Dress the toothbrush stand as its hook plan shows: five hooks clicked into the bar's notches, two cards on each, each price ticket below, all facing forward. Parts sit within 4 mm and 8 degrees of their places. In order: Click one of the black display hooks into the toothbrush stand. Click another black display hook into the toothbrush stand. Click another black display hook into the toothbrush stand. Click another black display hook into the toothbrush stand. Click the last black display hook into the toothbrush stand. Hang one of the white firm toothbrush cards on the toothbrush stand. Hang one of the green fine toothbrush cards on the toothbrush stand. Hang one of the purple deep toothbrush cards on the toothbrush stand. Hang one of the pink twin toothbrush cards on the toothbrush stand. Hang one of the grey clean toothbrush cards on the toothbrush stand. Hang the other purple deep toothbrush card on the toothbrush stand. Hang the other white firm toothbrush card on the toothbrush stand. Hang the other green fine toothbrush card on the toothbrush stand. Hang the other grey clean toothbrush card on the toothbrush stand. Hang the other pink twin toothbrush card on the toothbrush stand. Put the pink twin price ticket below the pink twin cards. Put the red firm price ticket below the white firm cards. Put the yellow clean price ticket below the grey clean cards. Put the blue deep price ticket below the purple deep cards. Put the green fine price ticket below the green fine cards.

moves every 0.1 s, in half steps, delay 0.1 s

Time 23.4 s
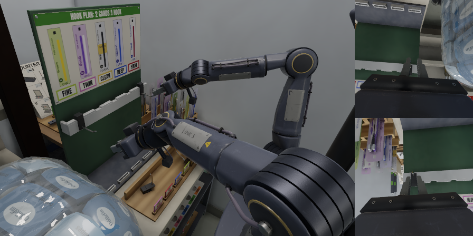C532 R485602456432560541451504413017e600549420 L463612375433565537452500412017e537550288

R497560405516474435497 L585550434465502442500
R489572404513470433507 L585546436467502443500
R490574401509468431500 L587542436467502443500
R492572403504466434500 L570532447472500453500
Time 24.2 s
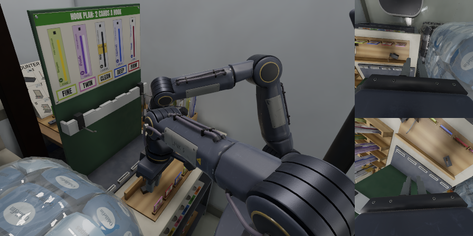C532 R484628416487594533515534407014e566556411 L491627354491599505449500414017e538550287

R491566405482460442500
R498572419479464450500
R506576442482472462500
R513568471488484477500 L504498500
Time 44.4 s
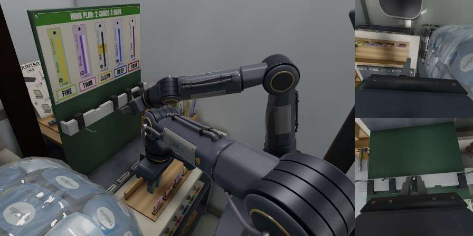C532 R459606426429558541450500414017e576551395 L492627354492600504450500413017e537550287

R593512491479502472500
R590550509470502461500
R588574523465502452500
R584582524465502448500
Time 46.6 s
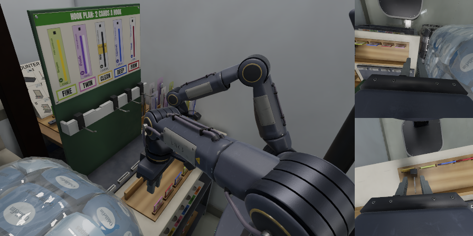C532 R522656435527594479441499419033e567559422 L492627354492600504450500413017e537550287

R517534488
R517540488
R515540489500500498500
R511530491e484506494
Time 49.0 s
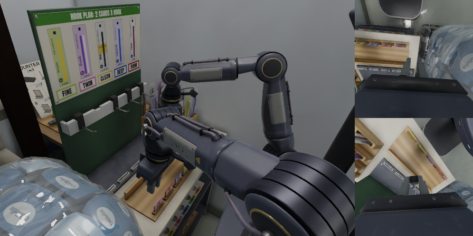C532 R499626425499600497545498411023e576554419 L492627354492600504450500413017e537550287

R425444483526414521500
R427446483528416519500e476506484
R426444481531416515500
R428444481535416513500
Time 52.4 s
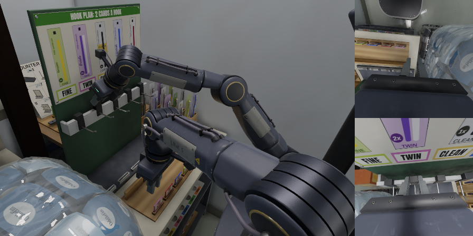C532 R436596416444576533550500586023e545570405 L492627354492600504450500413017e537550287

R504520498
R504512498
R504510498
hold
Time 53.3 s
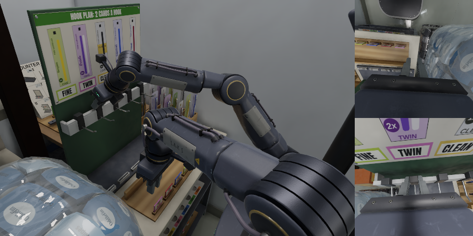C532 R436598416444576533550500586023e546570406 L492628354492600504450500413017e537551287

hold
hold
hold
R504494498500500500514
R504494498500500500513
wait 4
R508494499
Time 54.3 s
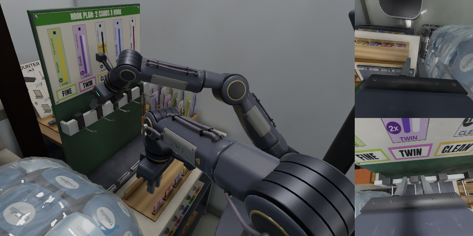C532 R437597416443575533550500586036e546569406 L492627354492600504450500413017e537550287

R519480492
R541466492494510503532
R564464502481524510500
R580476522468542519500
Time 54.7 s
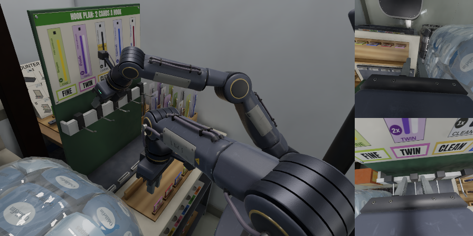C532 R440594415444576533552501585036e549567406 L491628354492600504450500413017e537550287

R588498543455560526500
R589516557449568529500
R588522563447572529500
R590520563447574529500
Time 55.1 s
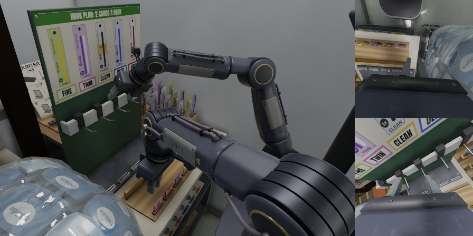C532 R457593422443576533576533555068e568556412 L492627354492600504450500413017e537550287

R588520561445574531500
R588520561447572531500
R588522561447572531500
R589522559447574529500
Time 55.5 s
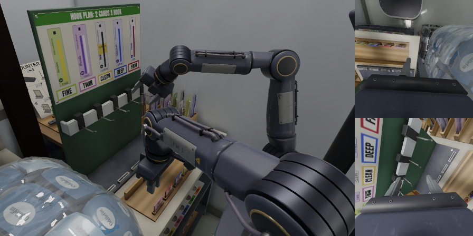C532 R475598436444576533579561494068e586551417 L492627354492600504450500413017e537550287

R587520559447572529500
R588520561447574531500
R590520561447574531500
R589522559447572529500
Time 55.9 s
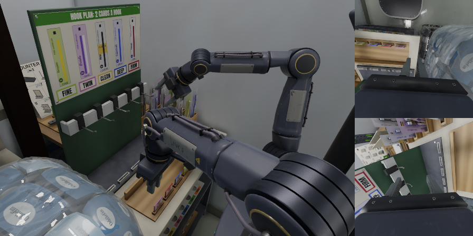C532 R493602448444576533546561435068e603550420 L492627354492600504450500413017e537550287

R588520561447572529500
R586520561449572529500
R587520559447574529500
R573528557451566527500
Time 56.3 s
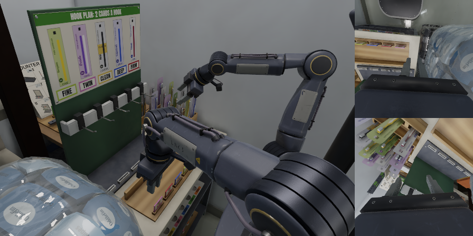C532 R511607462445577532492533406068e618551421 L492627354492600504450500413017e537550287

R549540555462554522500
R522546544474538516500
R495540528487518507500
R487526513
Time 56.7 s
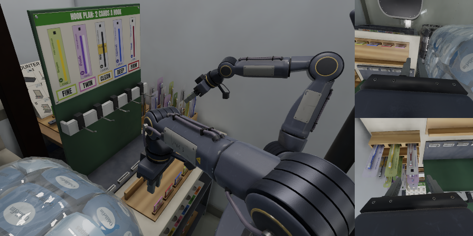C532 R521615473445577532452501412068e622552421 L492627354492600504450500413017e537550287

R491510505
R498500500
hold
hold
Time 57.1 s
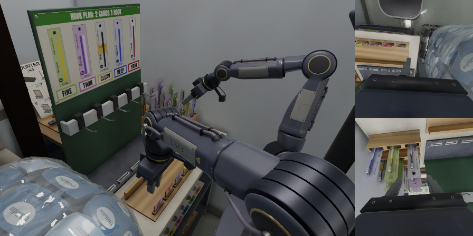C532 R519618475445577532450500414068e618551421 L492627354492600504450500413017e537550287

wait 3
R500498496
hold
R500498496
hold
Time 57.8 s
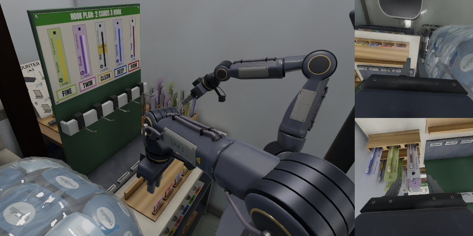C532 R519618475445577532450500413068e618551421 L492627354492600504450500413017e537550287

hold
R496508502500500500485
R489520507
R485530511
R483534512502500500500
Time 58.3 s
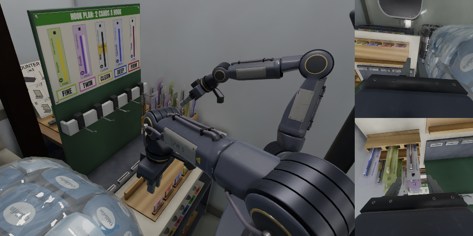C532 R517621475445577532450500413067e616551421 L492627354492600504450500413017e537550287

R483534510
R483534510
R485530509
R487524507
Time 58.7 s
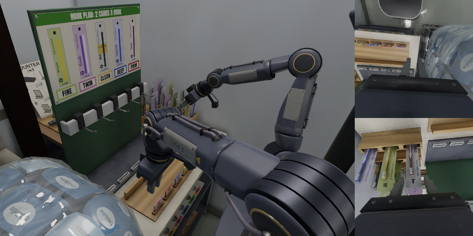C532 R513629478445577532450500413053e608551423 L492627354492600504450500413017e537550287

R494512503
hold
hold
R500498498500500500482
hold
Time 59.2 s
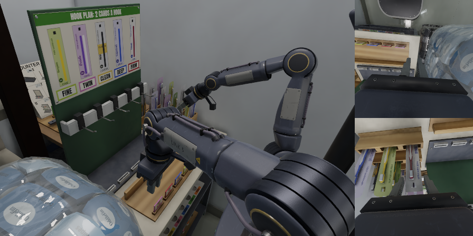C532 R512631479445577532450500413053e604551424 L492627354492600504450500413017e537550287

hold
hold
hold
hold
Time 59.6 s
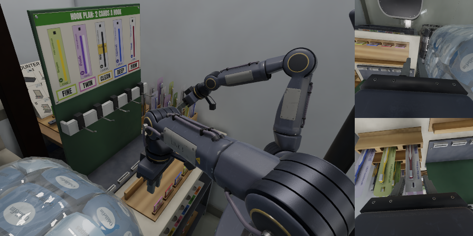C532 R512631479445577532450500413043e604551424 L492627354492600504450500413017e537550287

R502496500
R502482498
R502462498
R502434498
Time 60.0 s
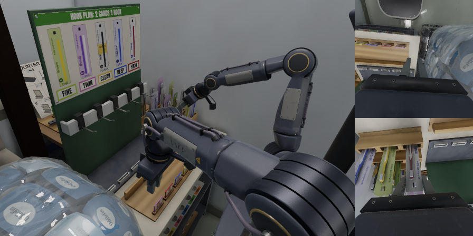C532 R512630479445577532450500413042e605551424 L492627354492600504450500413017e537550287

R500414498
R495400491
R484406482
R462442458
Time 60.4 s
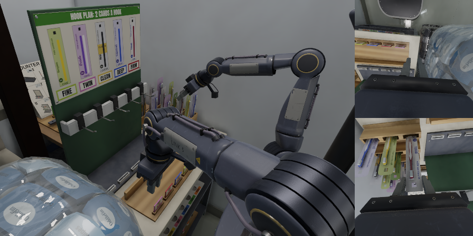C532 R511614478445577532450500413042e610550422 L492627354492600504450500413017e537550287

R440482434
R429508423e451494487
R427514422e443494484
R426514432
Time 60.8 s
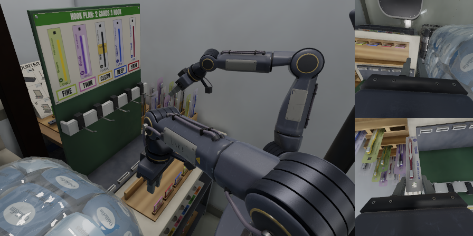C532 R501607467445577532450500414042e605550421 L492627354492600504450500413017e537550287

R431512449500500500500
R448510479
R464506500
R483502510
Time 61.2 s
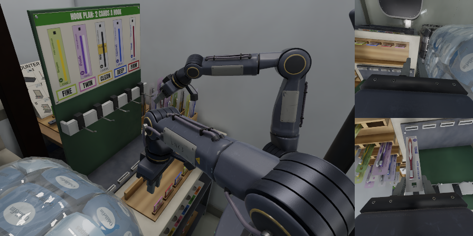C532 R486610456446578532450501414042e593550418 L492627354492600504450500413017e537550287

hold
hold
hold
hold
hold
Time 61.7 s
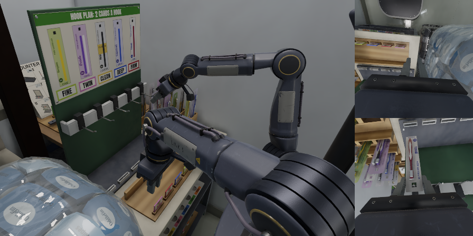C532 R484611458445577532450500413042e590550418 L492627354492600504450500413017e537550287

hold
hold
R502500500
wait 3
R493500505498500500500
R485502513
R479508514
R479510512
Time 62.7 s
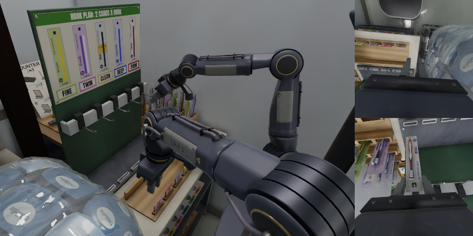C532 R482611459446578531450500413042e588551419 L492627354492600504450500413017e537550287

R479510512500500504500
R477510514
R472506515502500504500
R468504517502500504500
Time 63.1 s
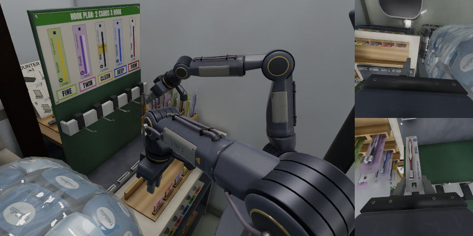C532 R477614462445577531450499413042e583552420 L492627354492600504450500413017e537550287

R470500517501500506500
R474500516
R485498507500500504500
hold
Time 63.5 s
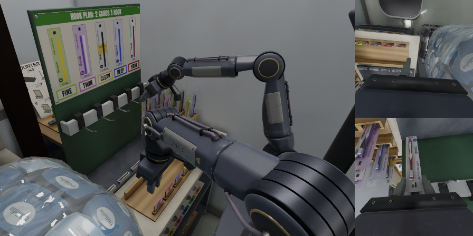C532 R471615466442575532450498413042e577554421 L492627354492600504450500413017e537550287

R502498498
hold
R502498500500500500514
R502498500500500500512
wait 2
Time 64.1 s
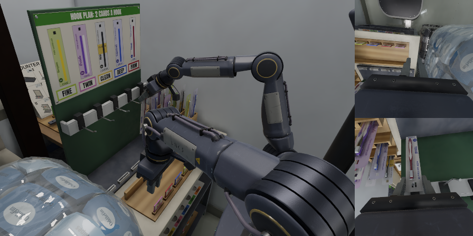C532 R470615466442575531450497413042e577555421 L492627354492600504450500413017e537550287

hold
hold
R504498496
R515492491
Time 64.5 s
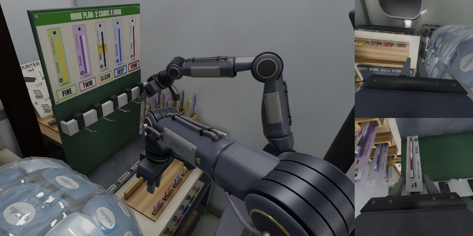C532 R470615466442575531450497413054e577555421 L492627354492600504450500413017e537550287

R530484483500500500514
R553472477
R570466479
R584464502500500498500
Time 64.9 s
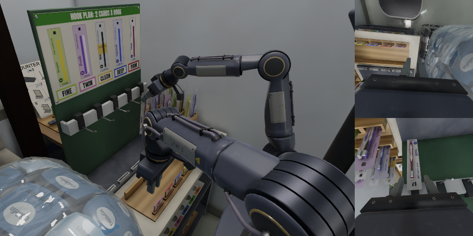C532 R476612463442575531450497413058e583552420 L492627354492600504450500413017e537550287

R592466525
R594470543
R594474547500500498500
R594484549500500496500
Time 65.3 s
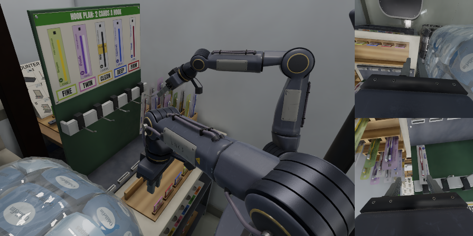C532 R494605467442575532450498413068e601550421 L492627354492600504450500413017e537550287

R595494552
R595508552500500498500
R596518550500500498500
R592528547
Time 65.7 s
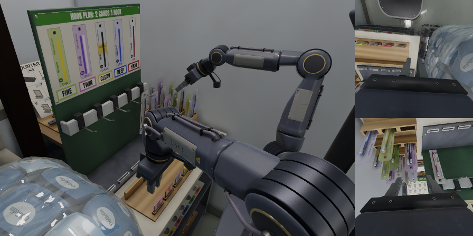C532 R514604478443576532450499413068e615551421 L492627354492600504450500413017e537550287

R588536549500500498500
R558546544
R528552541500500498500
R499546528
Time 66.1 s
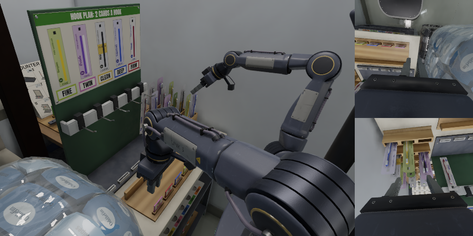C532 R530611488444577532450499413068e622552420 L492627354492600504450500413017e537550287

R488532515
R489516505
hold
hold
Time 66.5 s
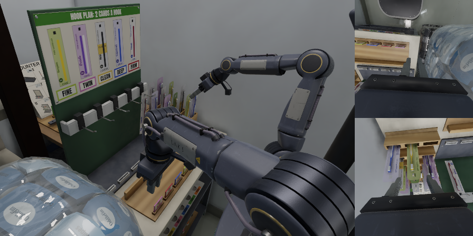C532 R529619493445577531451500413068e615551422 L492627354492600504450500413017e537550287

R502498498
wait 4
R500498496
hold
hold
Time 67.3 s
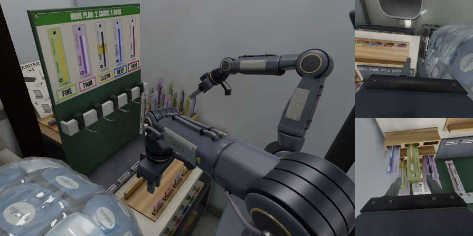C532 R529619493445577532450500413068e615551422 L492627354492600504450500413017e537550287

hold
R494510503
R485524509
R479536512
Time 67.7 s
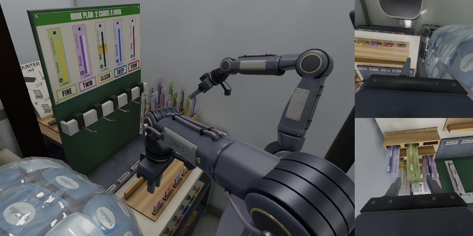C532 R528620493444577531450500413068e614551422 L492627354492600504450500413017e537550287

R477538514502502500500
R477536512
R483528508
R491514505
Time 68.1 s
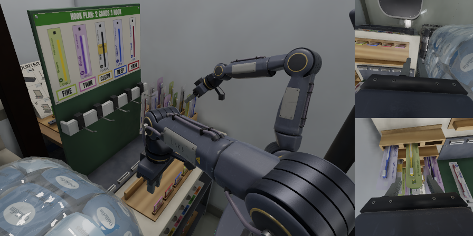C532 R523628496445577532450500414068e606551425 L492627354492600504450500413017e537550287

hold
hold
R500498498500500500482
hold
hold
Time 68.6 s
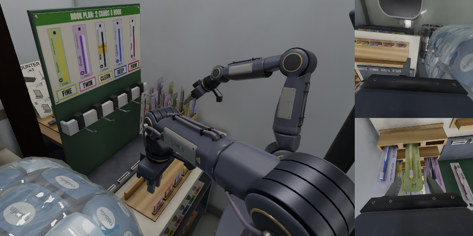C532 R522630496445577533450500414068e603551426 L492627354492600504450500413017e537550287

R502498498
hold
hold
R502496498 L502498498
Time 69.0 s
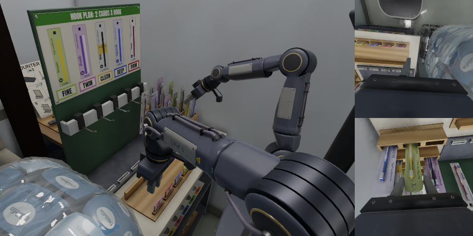C532 R522630496445577532450500414050e603551426 L492627354492600504450500413017e537550287

R502480498 L505490492502500502500
R500458498 L512478485504500504500
R500430498 L518464476503500506500
R500408496 L523454468505502509500
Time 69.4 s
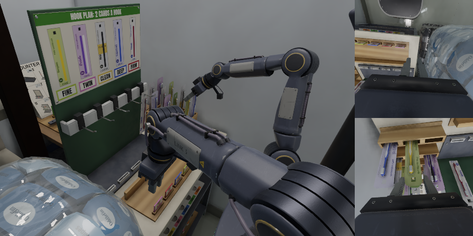C532 R522624496445577532450500414050e605551425 L493625352490599506450500413017e538551284

R493398487 L524448464505500509500
R483406470 L523450466505500509500
R464442442 L519462474505500509500
R448480420 L514474481
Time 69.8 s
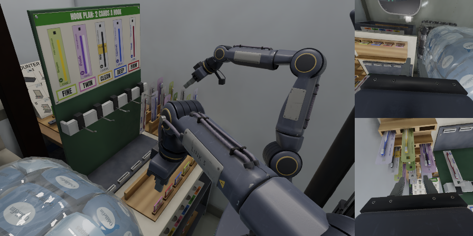C532 R519605492445577533450500414050e610551423 L498615345484598510450500413017e542556271

R439500408 L507486491
R437504405 L502494496500500500500
R437506405
R437506403e468494483
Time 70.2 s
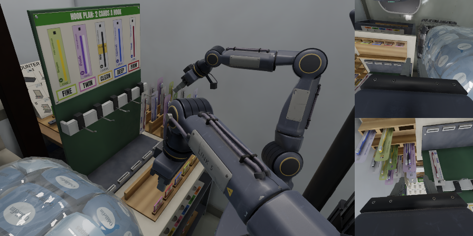C532 R506605473445577533450501414050e610550421 L499612344482598510450500413017e543558267

R437504401
R439504404
R439506406 L502500500
R439504406
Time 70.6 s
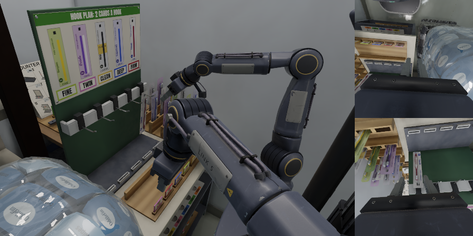C532 R493606453445577533449501414050e602549417 L499612344482598510450500413017e543558267

R439504406
R441504406
R439504406
R439502404
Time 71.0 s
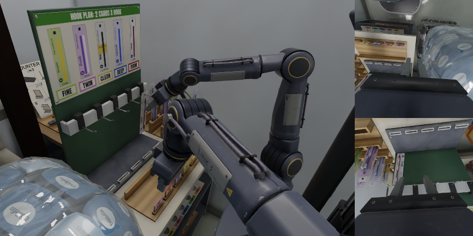C532 R480607433445577533450501414050e591548411 L499612344482598510450500413017e543558267

R441504408
R439504406498498500500
R439504406
R437504405500500500500
